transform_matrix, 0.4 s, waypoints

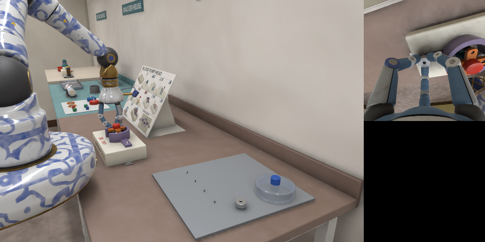R 354 325 74, 0 0 -100, -69 -72 0, 18, tips 0 -17 145, 16 4 146, -14 10 146. Base. Camera 135 -679 411, 43 85 -31, 89 -46 -2
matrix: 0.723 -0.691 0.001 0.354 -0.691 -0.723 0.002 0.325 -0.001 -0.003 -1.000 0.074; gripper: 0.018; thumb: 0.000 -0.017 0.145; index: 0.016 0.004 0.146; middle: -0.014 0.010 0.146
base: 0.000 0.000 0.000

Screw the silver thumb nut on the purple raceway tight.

matrix: 0.716 -0.698 0.002 0.353 -0.698 -0.716 0.001 0.323 0.000 -0.002 -1.000 0.074; gripper: 0.023; thumb: 0.000 -0.020 0.146; index: 0.019 0.005 0.146; middle: -0.017 0.011 0.146
